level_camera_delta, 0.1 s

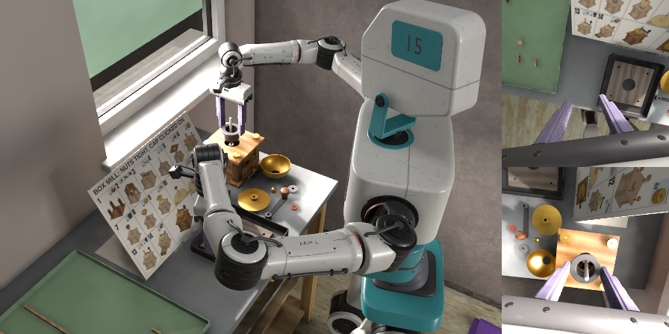R -59 1042 1418, 0 100 0, -84 0 55, 65. L -91 1017 919, 0 100 0, 19 0 98, 61. Base. Camera 1215, 0 65 76, 100 0 0

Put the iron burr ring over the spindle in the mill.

R500512500500500500490 L500500500 B500500500
